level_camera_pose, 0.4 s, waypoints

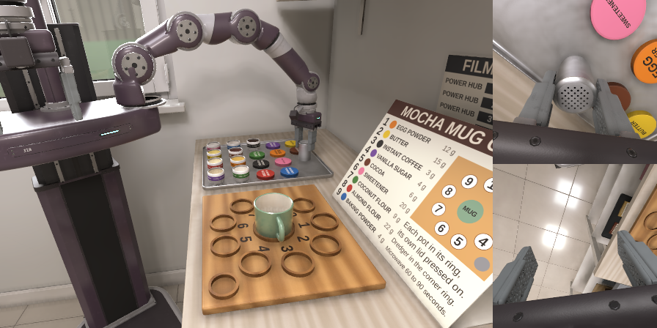R -326 106 441, 0 100 0, 80 0 61, 94. L 193 378 981, 0 100 0, -67 0 74, 44. Base. Camera 436, -2 41 91, 100 5 0
R418527360500600500580500561094 L548595495500600500433500574044 B500500500

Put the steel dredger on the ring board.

L546580490501600499432501574034
